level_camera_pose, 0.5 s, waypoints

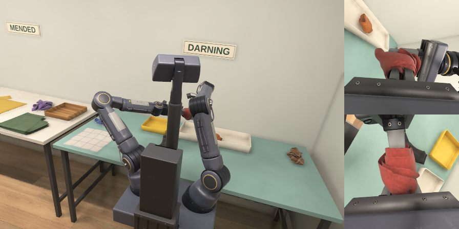R 165 554 1286, -31 93 20, -32 -30 90, 30. L 146 526 1270, 89 21 39, 30 -93 -19, 8. Base. Camera 861, 3 40 92, 100 -8 0
R541638571469593520468470590030 L536632567589521539530407481008 B500500500

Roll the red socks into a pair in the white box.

R542639572470593521467470590025 L536632568589521539530407481009
